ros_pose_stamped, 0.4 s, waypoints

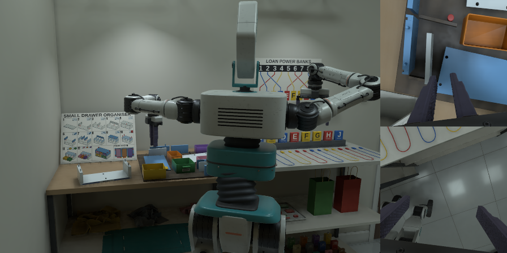R 420 -300 1138, 0 0 -100, 0 -100 0, 128. L 450 549 958, -1 -1 -100, -65 -76 1, 26. Base. Camera -1282 -139 1416, 95 26 -19, 26 -96 1
right_pose: {position: {x: 0.4199, y: -0.2997, z: 1.1384}, orientation: {x: 1.000, y: 0.000, z: 0.001, w: 0.000}}
right_gripper: {position: 0.1280}
left_pose: {position: {x: 0.4503, y: 0.5494, z: 0.9580}, orientation: {x: 0.938, y: -0.346, z: -0.003, w: 0.005}}
left_gripper: {position: 0.0258}
base: {forward: 0.0000, left: 0.0000, turn_left: 0.000}

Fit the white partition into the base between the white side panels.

right_pose: {position: {x: 0.4199, y: -0.2997, z: 1.1383}, orientation: {x: 1.000, y: 0.000, z: 0.000, w: 0.000}}
left_pose: {position: {x: 0.4960, y: 0.5453, z: 0.9457}, orientation: {x: 0.894, y: -0.447, z: 0.000, w: 0.001}}
base: {forward: 0.0001, left: 0.0000, turn_left: 0.000}
